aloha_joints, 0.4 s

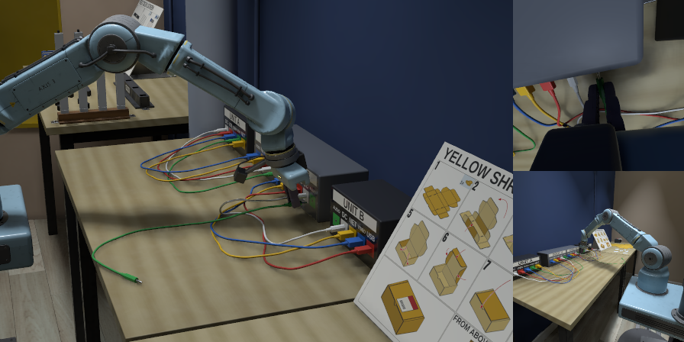R joints 25 53 4 68 -10 52 -40, 702 -260 48, 26 -1 -97, 0 -100 1, 8. Torso joints 407. Base. Camera 125 -1620 608, 32 89 -32, 94 -34 0
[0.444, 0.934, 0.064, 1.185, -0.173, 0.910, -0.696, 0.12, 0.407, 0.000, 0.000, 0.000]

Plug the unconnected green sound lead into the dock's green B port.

[0.437, 0.957, 0.064, 1.135, -0.177, 0.933, -0.698, 0.00, 0.407, 0.000, 0.000, 0.000]
